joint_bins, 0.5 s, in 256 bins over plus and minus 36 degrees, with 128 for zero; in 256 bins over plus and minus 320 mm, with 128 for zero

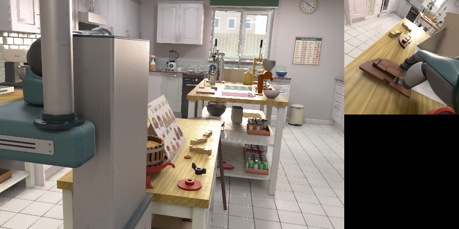R joints 83 76 75 -8 16, 164 -661 50, 17 -2 -98, -11 -99 0, 18, tips 15 31 124, 21 64 125, 4 64 125. Torso joints 811. Base. Camera -380 672 531, 21 -96 -21, -97 -22 4

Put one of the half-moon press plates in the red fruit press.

128 82 159 143 128 7 128 127 129 128 128 128 128 128 128 128 128 128 128
